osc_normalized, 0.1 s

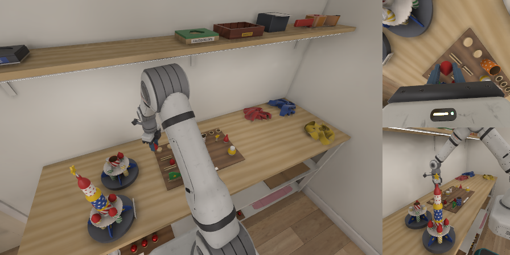R 614 50 936, 0 -1 -100, 75 -66 0, 30. Camera 0 115 1586, 68 -31 -66, -42 -91 0

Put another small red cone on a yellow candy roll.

[-0.010, 0.147, 0.018, 0.003, -0.004, -0.011, 0.56]
